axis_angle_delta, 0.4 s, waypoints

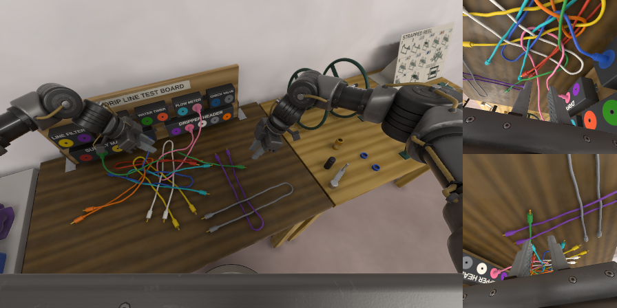R 552 -84 139, -7 41 -91, -98 -17 0, 28. L 566 289 158, 19 -45 -87, 92 39 0, 28. Base. Head 0 54. Camera 123 0 724, 58 0 -81, 0 -100 0

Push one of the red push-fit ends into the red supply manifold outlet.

right position: 0.0 0.0 0.0
left position: 1.4 -6.3 0.6; rotation: 0.14 0.03 -0.99 26.9
base: 0.0 0.0 0.0
